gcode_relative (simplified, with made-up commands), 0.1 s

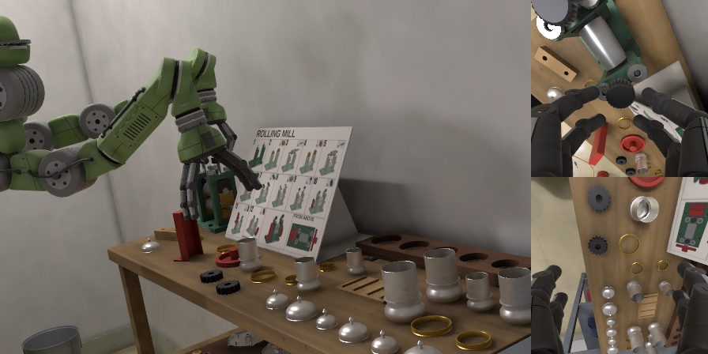R 380 -500 183, 14 -15 -98, 99 1 14, 126, tips 18 -74 147, 18 74 147, -18 74 147, -18 -74 147. L 601 -43 204, -6 -8 -99, 82 -58 0, 47, tips 18 32 146, 18 -31 146, -18 -24 146, -18 25 146. Base. Camera -193 -1706 430, 48 86 -16, 84 -51 -17

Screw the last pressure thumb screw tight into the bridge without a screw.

T2 G91 G1 X3.9 Y-0.1 Z-0.3 A0.1 B0.0 C12.1 S40.7
T2 M100 (thumb) 0.0 -1.7 -0.7
T2 M100 (index) 0.0 1.3 -0.6
